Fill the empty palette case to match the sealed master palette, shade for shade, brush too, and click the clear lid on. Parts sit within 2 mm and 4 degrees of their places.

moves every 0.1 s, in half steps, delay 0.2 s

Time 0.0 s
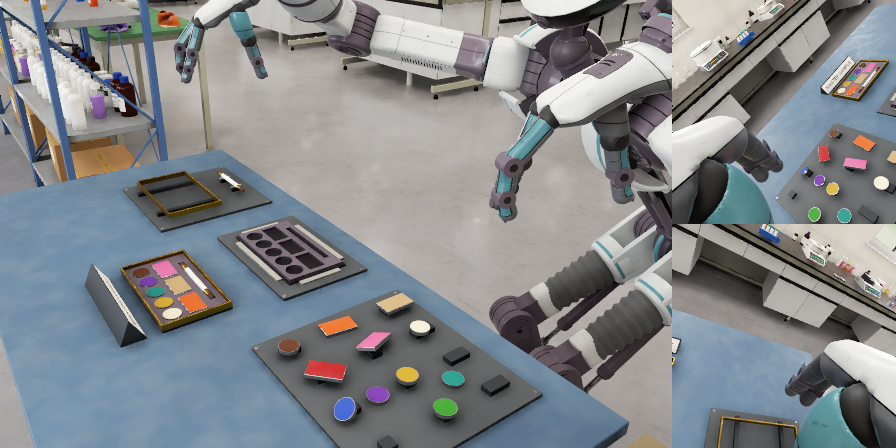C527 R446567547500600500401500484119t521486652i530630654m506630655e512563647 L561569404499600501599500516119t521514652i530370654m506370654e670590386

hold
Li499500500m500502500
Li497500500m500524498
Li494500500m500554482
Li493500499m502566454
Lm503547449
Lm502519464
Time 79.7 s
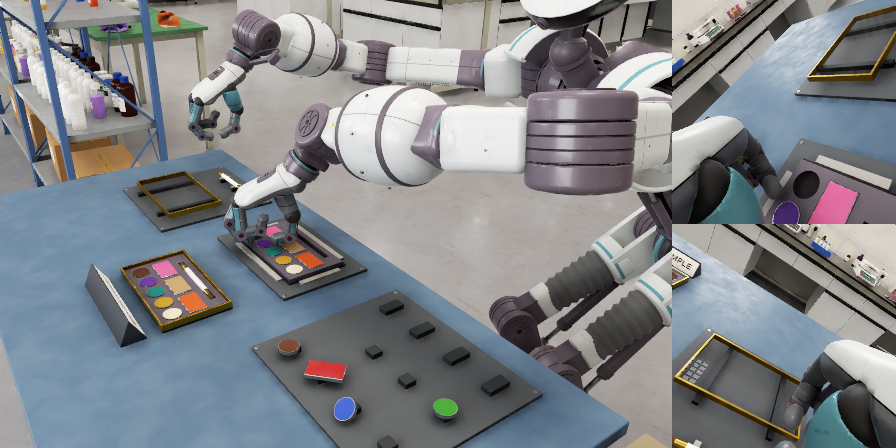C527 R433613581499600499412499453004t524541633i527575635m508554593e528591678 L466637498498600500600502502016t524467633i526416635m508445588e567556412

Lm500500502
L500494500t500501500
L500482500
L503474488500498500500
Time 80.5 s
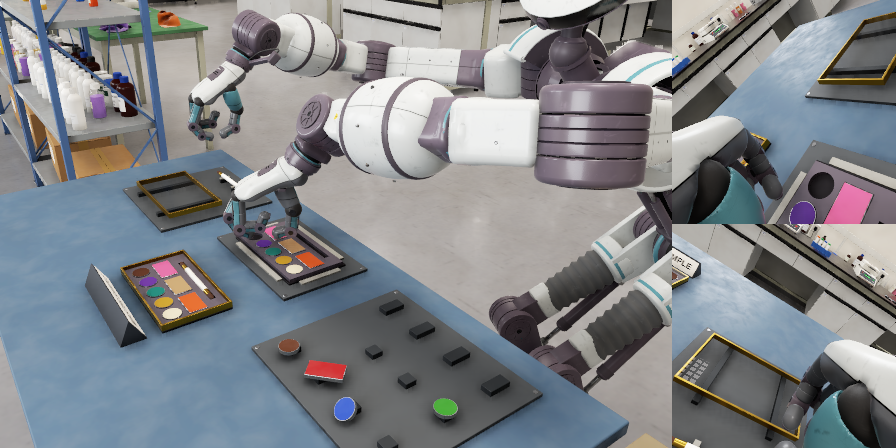C527 R433613582499600499412499453004t524541633i527575635m508554593e528591678 L468630489498600500600502506016t524468633i526416635m508446593e572554409

L524484387500490500500e578512449
L525490390501488498500
L524496387499488497500
L523498389498490499500
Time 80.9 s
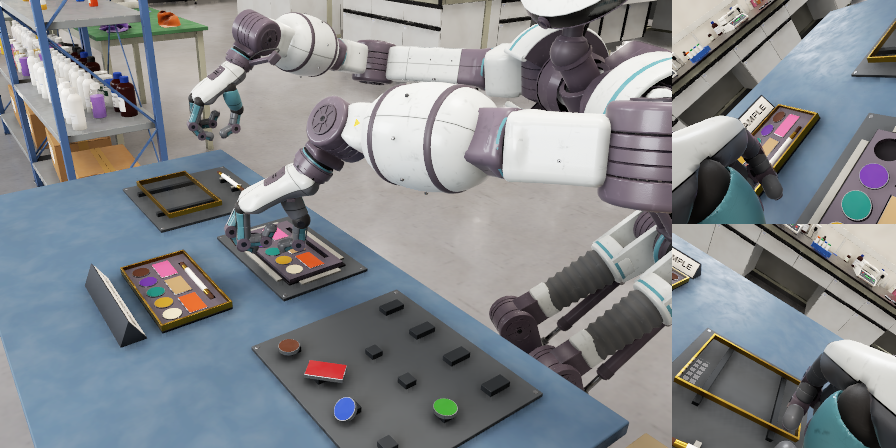C527 R433613581499600499412499453004t524541633i527575635m508554593e528591678 L472628468498600500599502513016t524468633i526416635m508446593e588556398

L524504387500490500500e570526465
L526508388500488500500
L524514387500488500500
L522516395498488499500
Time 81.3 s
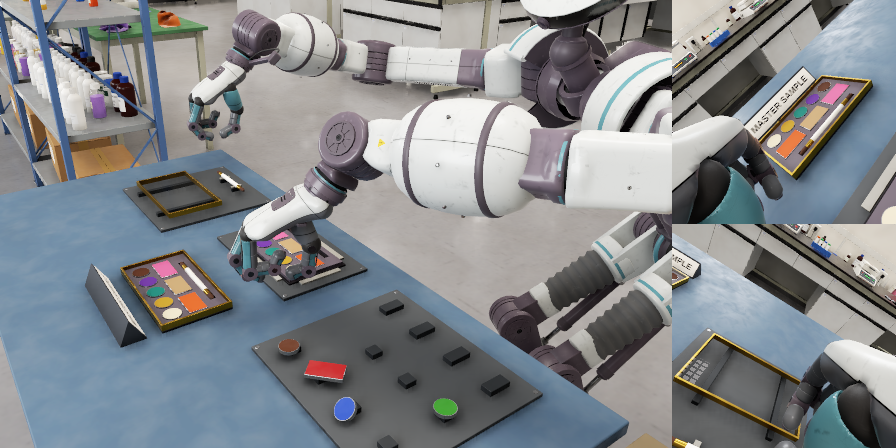C527 R433613581499600499412498453004t524541633i527575635m508554593e528591678 L478628442498600500598502522016t524468633i526416635m508446593e603561391

L521522403498488499500
L516520421498490499500e541526484
L512522439500492500500e529520490
L507516463500494500500e516512494
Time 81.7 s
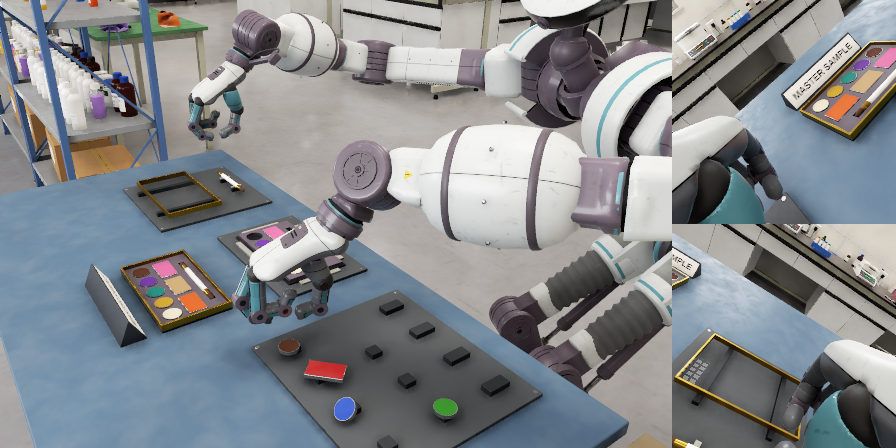C527 R433612581499600499412499453004t524541633i527575635m508554593e528591678 L482632424498600500596502529016t524468633i526416635m508446593e614565387

L503508484e508506497
hold
hold
hold
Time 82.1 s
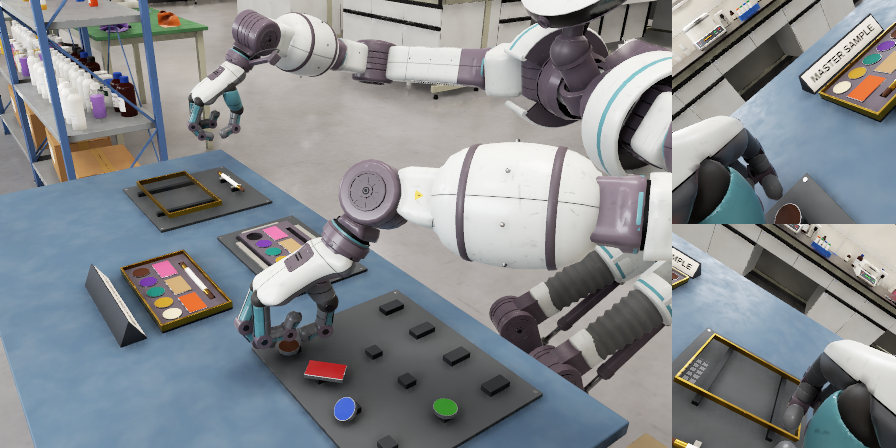C527 R433613581499600499412499453004t524541633i527575635m508554593e528590678 L483634421498600500595502531016t524468633i526416635m508446593e616567386

L500504500
L502508501
L502510501
L500510500
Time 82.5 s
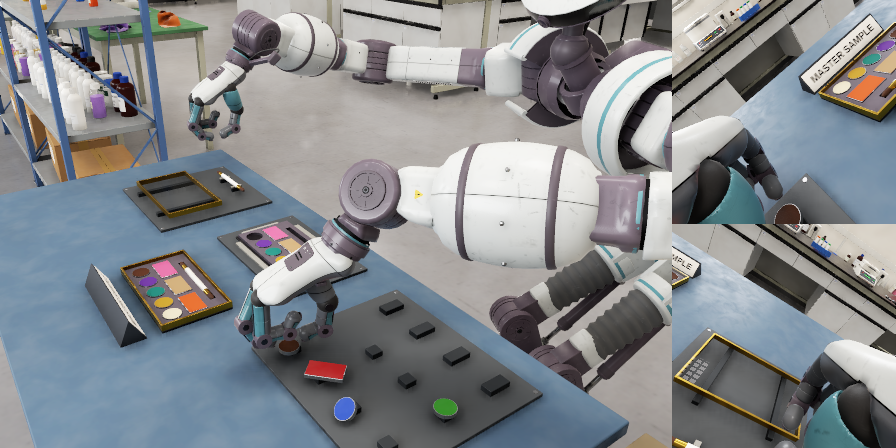C527 R433613581499600499412499453004t524541633i527575635m508554593e528591678 L483635421498600500595502531016t524468633i526416635m508446593e616567386

hold
hold
hold
L502502501
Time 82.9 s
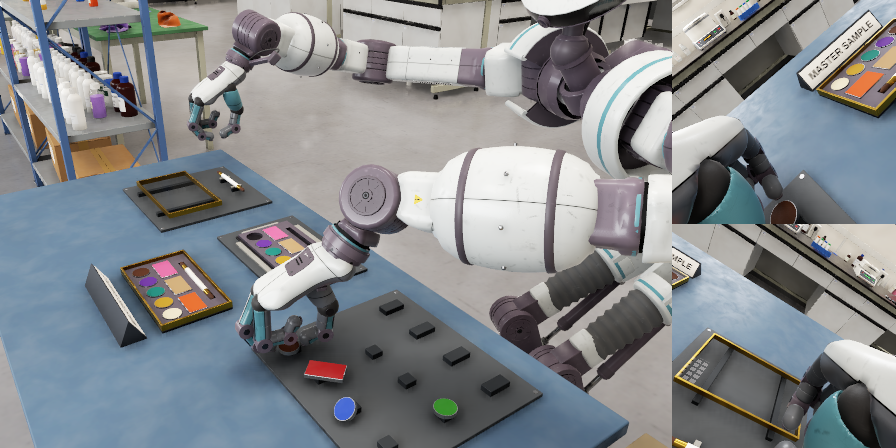C527 R433613581499600499412499453004t524541633i527575635m508554593e528591678 L483636421498600500595502531016t524468633i526416635m508446593e616567387

hold
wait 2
Lt500497500i500503500
Lt500495500i501505500
hold
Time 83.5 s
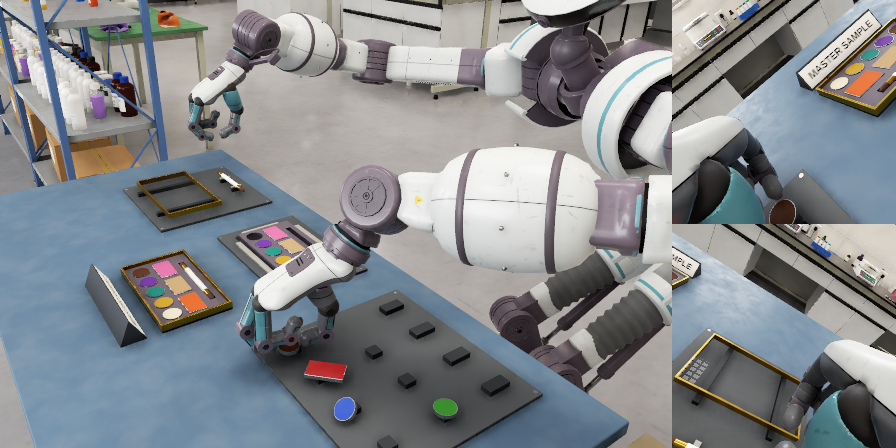C527 R433613581499600499412499453004t524541633i527575635m508554593e528591678 L483636421498600500595502531014t524466633i526418635m508446593e616567386

Li501505500
Lt500501499i500502499
Lt501496497i501507497m500500497
Lt501490495i501511494m500501496
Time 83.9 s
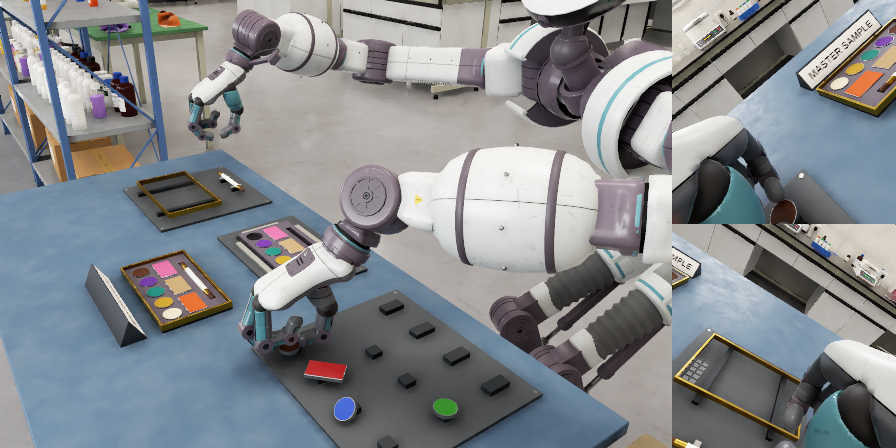C527 R433613581499600499412499453004t524541633i527575635m508554593e528591678 L483636421498600500595502531011t524465633i526421635m508446593e616567386

Lt501487495i502512494m500500496
Lt501486494i503513494m500500496
Lm500500496
Lm500500496
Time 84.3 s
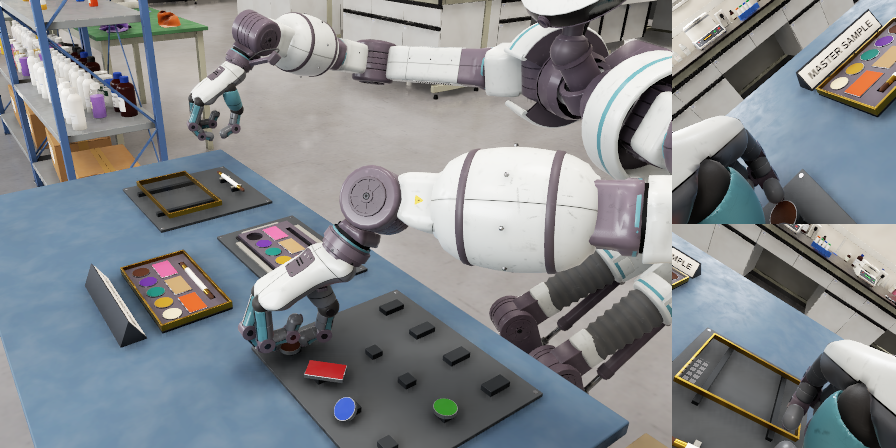C527 R433613581499600499412499453004t524541633i527575635m508554593e528591678 L483636421498600500595502531011t525465633i527421635m508446587e616567386

Lt501486494m500500496
hold
L500498500i501514494m500500496
L500490500
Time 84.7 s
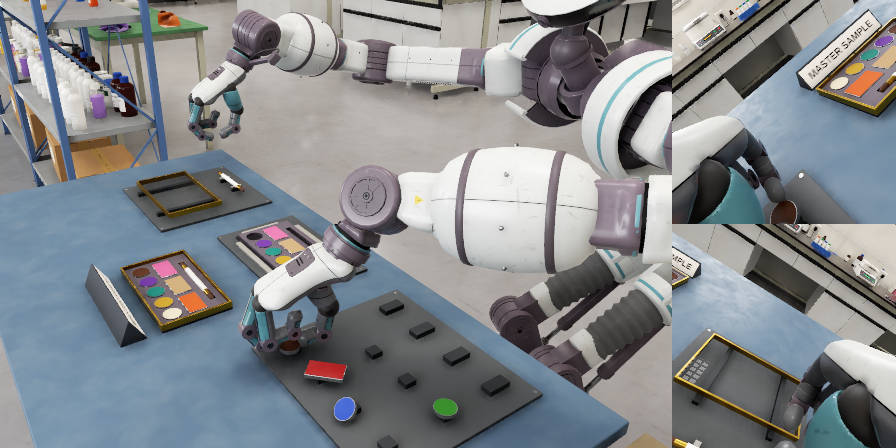C527 R433613581499600499412499453004t524541633i527575635m508554593e528591678 L483636421498600500595502531011t524465633i527421635m508446583e616567386

L500484500
L500482500m500499498
L497482514
L489478541
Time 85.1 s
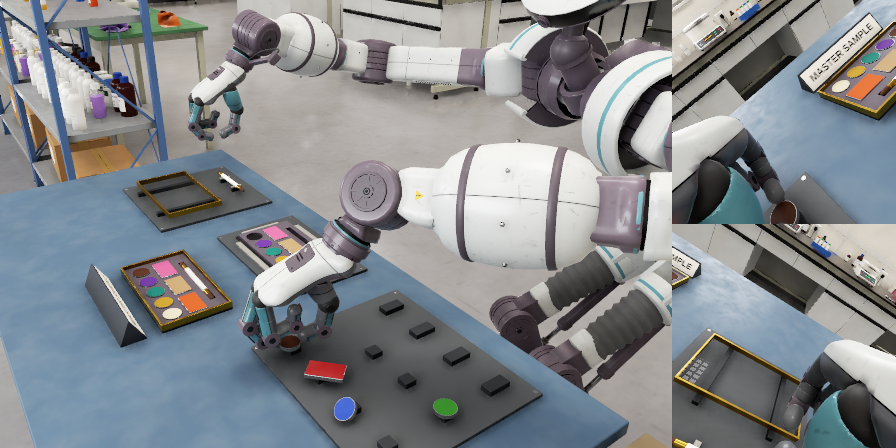C527 R433613581499600499412499453004t524541633i527575635m508554593e528591678 L483634421498600500595502531011t524465633i526422636m509445580e616567386

L481478571
L477480593
L473486605e432476525
L472488607e429480528
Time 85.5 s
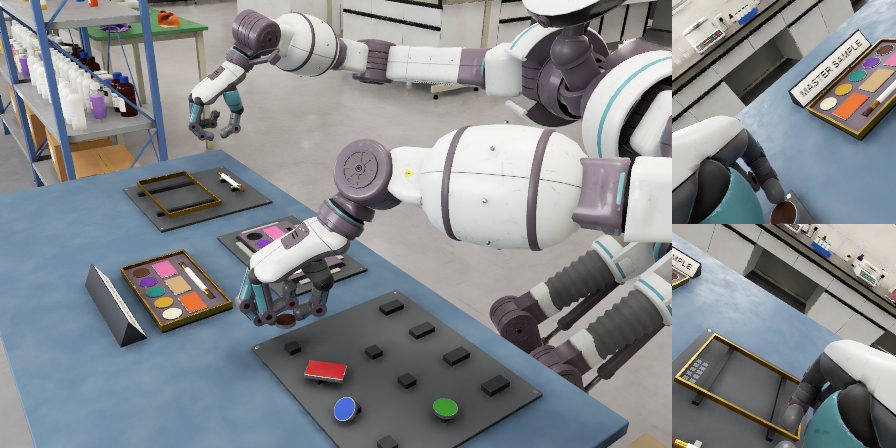C527 R433613581499600499412499453004t524541633i527575635m508554593e528591678 L480630433498600500595502531011t524465633i526422636m508445579e608562389

L472494607
L472496607
L472500607
L473502605e423480545
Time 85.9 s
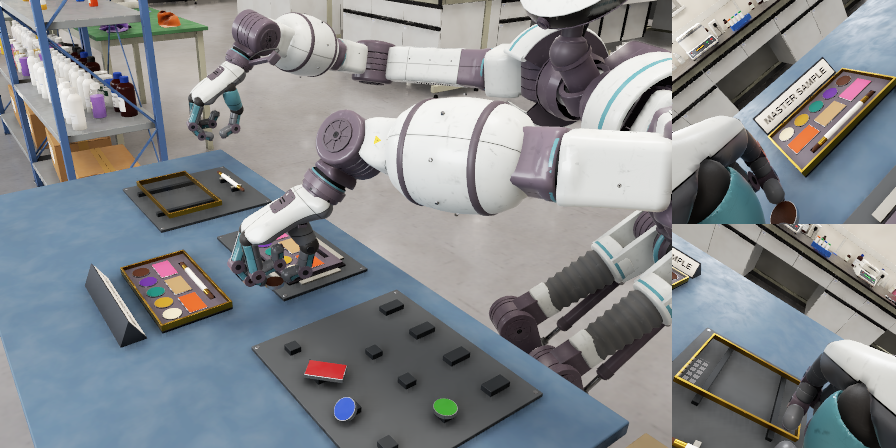C527 R433613581499600499412499453004t524541633i527575635m508554593e528591678 L473628458499600500595501531011t524465633i526422636m508445579e593557396

L472506607e422490546
L473508605
L472510607
L473514605e421494562
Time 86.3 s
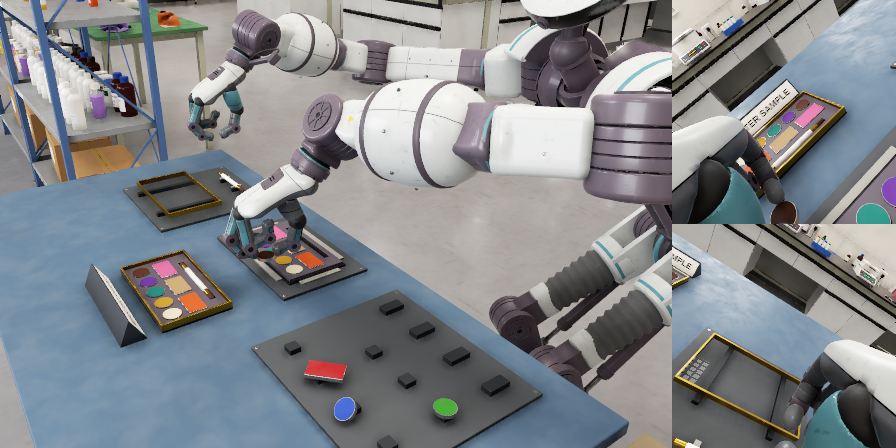C527 R433613581499600499412499453004t524541633i527575635m508554593e528591678 L468629477499600500595501531011t524465633i526422636m508445579e577554406

L475518601
L478522591
L481520575
L486520556
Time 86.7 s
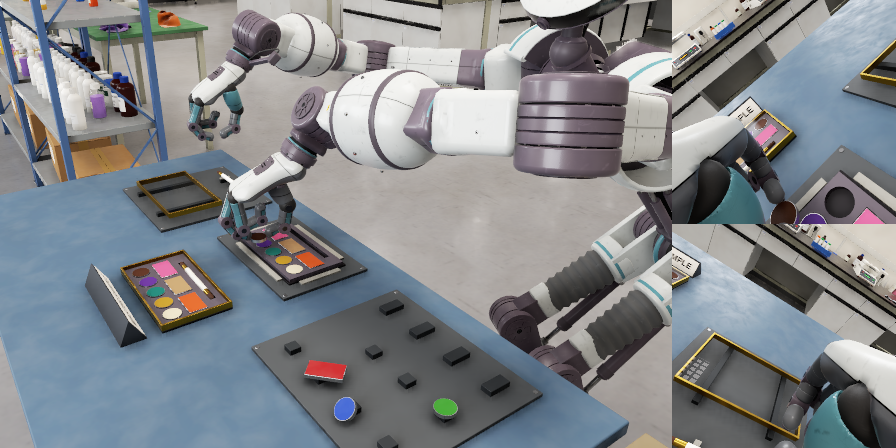C527 R433613581499600499412499453004t524541633i527575635m508554593e528591678 L463632498499600499595501531011t524465633i526422636m508445579e561552419

L490512533501502503500
L496506513
hold
hold
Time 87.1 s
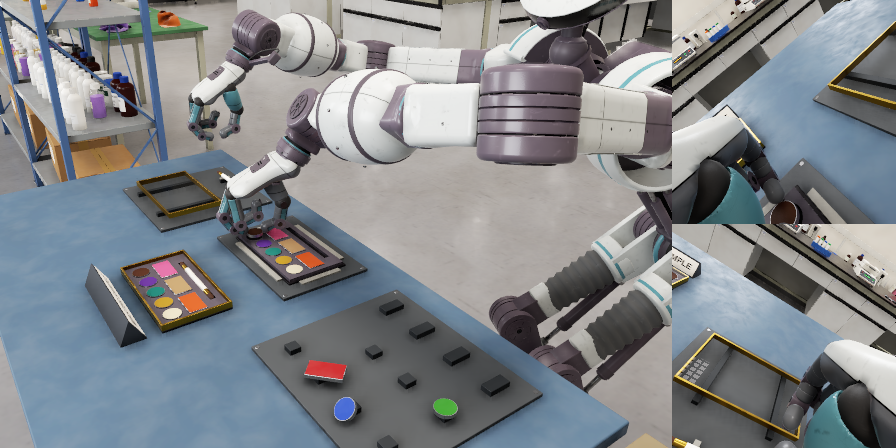C527 R433613581499600499412499453004t524541633i527575635m508554593e528591678 L461635506498600499595502530011t524465633i526422636m508445579e556553424

L500500500
L500502500e497508501
L500504500e498508499
L501506498e497508501
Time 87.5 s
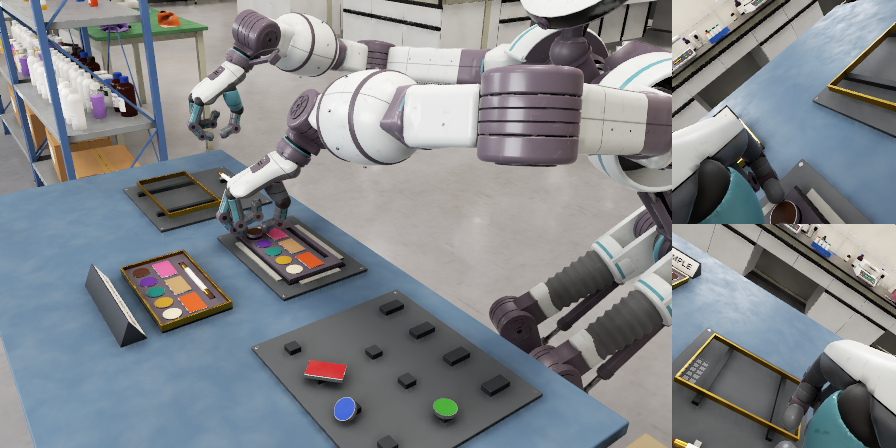C527 R433613581499600499412499453004t524541633i527575635m508554593e528591678 L461635506498600500595502530011t524465633i526422636m508445579e556553424

L498508499
L500508500
hold
hold
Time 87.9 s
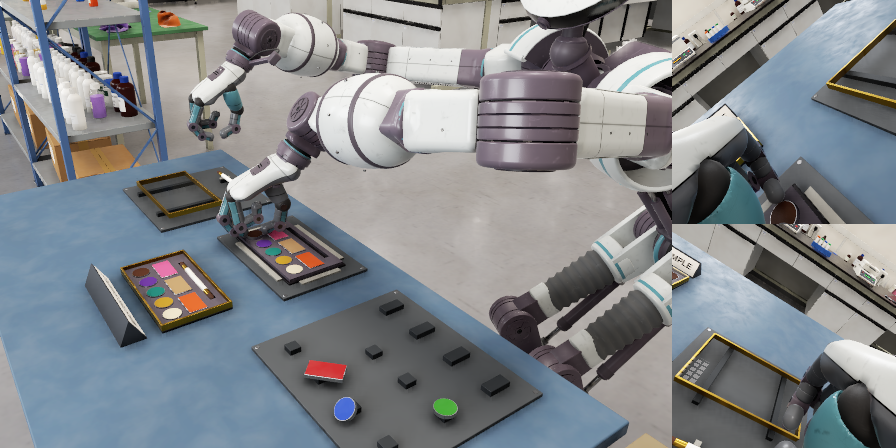C527 R433613581499600499412499453004t524541633i527575635m508554593e528591678 L461637506498600500595502530011t524465633i526422636m508445579e555554424

hold
Lt500493498i501507497
Lt500501500i500501500
Li500499500
Lt500501500
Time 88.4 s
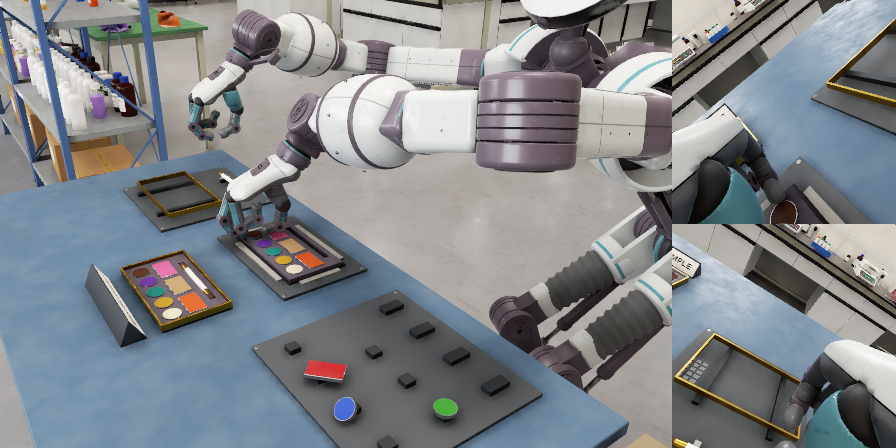C527 R433613581499600499412499453004t524541633i527575635m508554593e528591678 L461637506498600500595502530011t524465633i526422636m508445579e555554424

Lt500501500i500498500
Lt500503500i499495500m500501506
Lt500502500m500502509
Lt500501500m500502509
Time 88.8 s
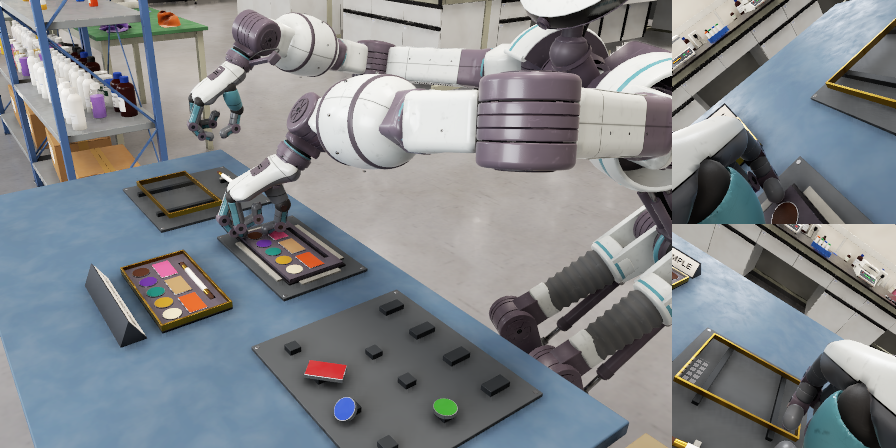C527 R433613581499600499412499453004t524541633i527575635m508554593e528591678 L461637506498600500595502530015t524467633i526418636m508446582e555554424

Lt500499500i500500499m500500508
Lm500499505
Lm500499503
hold
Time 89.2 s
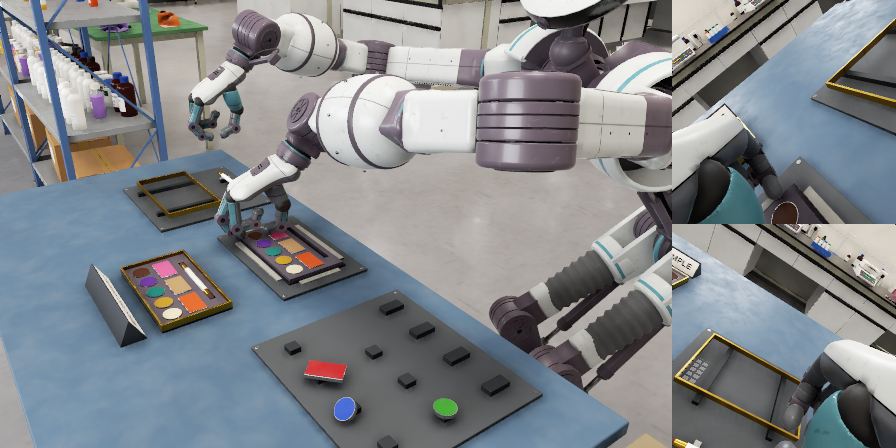C527 R433613581499600499412499453004t524541633i527575635m508554593e528591678 L461637506498600500595502530015t524467633i526417635m508446592e555554424

hold
R506524492 L500490500t500504500i499496500m500500501
R513550482 L502478496500498500500t500508501i499493500
R522570473 L516468486500496500500t500510502i499490502
R525570468 L535466470500492500500t497510508i498490508
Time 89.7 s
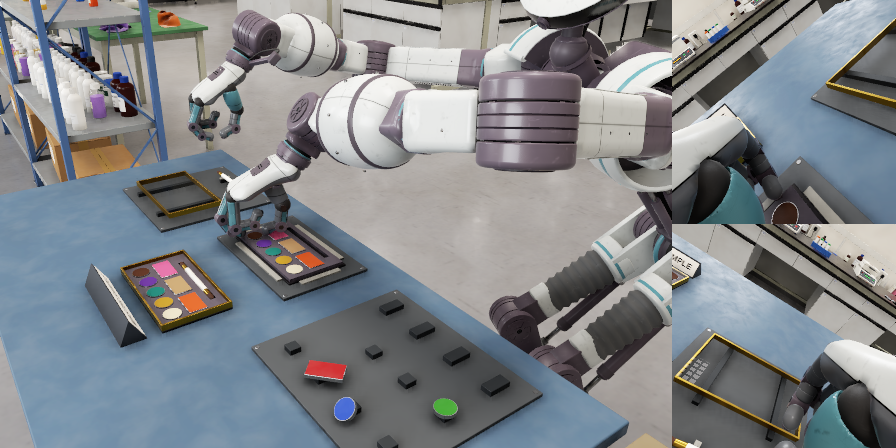C527 R434616580499600499412499453004t524541633i527575635m508554593e528593678 L461635506498600500595502530018t524469633i525415635m508446593e556553424

R524558469e503522499 L555460451500490500500t496510513i497493511
R519538474e501512498 L566456439499488497500t498509515i497490516
R511518486 L573454433499488497500t502511512i499493511
L573456433499486497500t503510506i500490506e575490443
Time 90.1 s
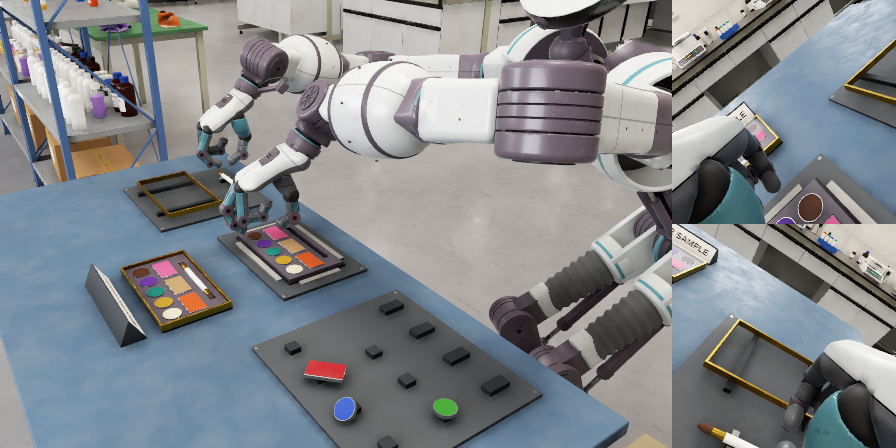C527 R438629574499600499412499453004t524541633i527575635m508554593e528598678 L471627497498600500593502537040t520484647i522400649m508446593e565549416

L574460431501486498500t502510502i500489501
L574462430499488497500t501511500i500488500
L576464430499488497500t501512500i500489500
L578464431499488497500t498512499i500492500
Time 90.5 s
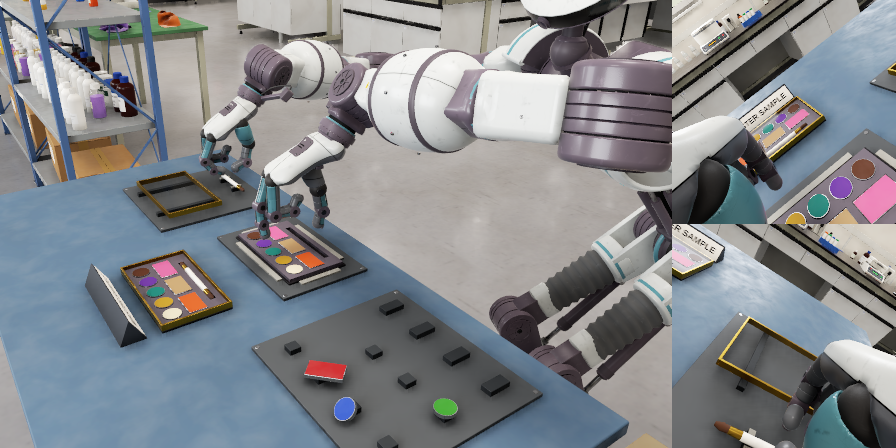C527 R439630573499600499412499453004t524541633i527575635m508554593e529598678 L484619485498600500590502544058t523495654i521388655m508446593e582547404

L576468430499486497500t497511499i500490499e587512454
L576468430499486497500t498508498i500492498e588518456
L577470429499486497500e592524458
L577470429499488497500
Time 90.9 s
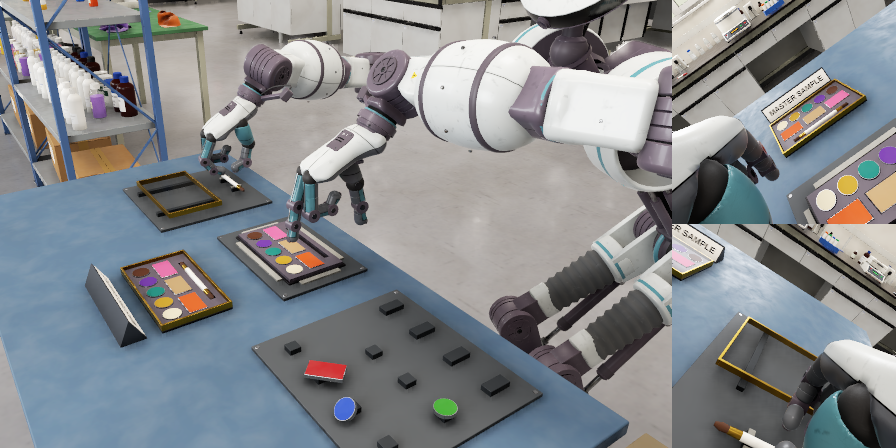C527 R439630573499600499412498453004t524541633i527575635m508554593e529598678 L500612471498600500585502552080t521511653i521374654m508446593e600549395

L580474428499488497500
L579476429499488497500t500501500
L573482433499486497500
L565486440499486497500
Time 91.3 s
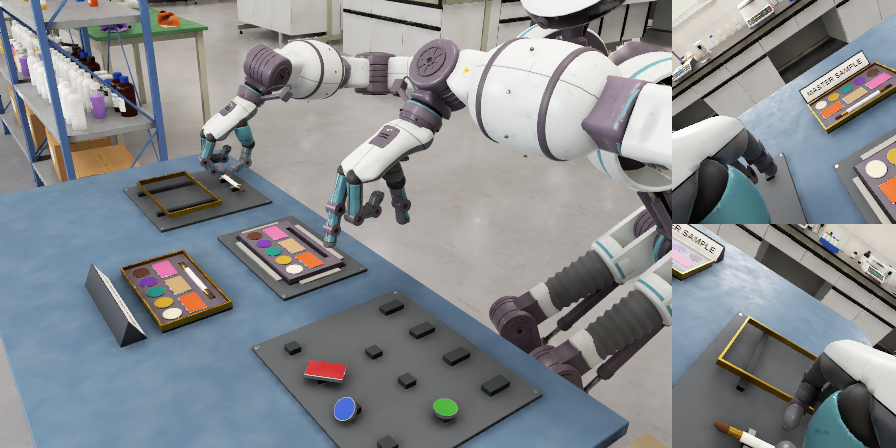C527 R439630573499600499412499453004t524541633i527575635m508554593e529598678 L516606456499600500581501559084t521513651i521371653m508446593e621556387

L551492451499488497500
L537496465499492497500
R500500500 L520498481
hold
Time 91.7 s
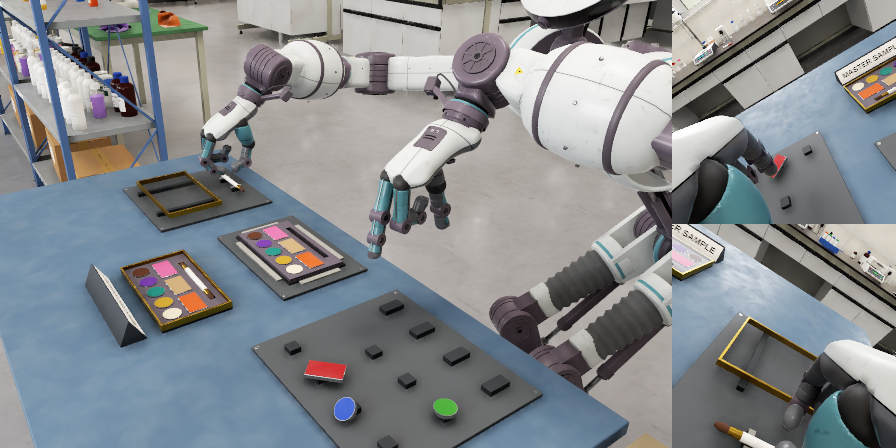C527 R439630573499600499412499453004t524541633i527575635m508554593e529598678 L529604444499600500575501566085t521514651i521371653m508446593e634563384

hold
hold
hold
hold
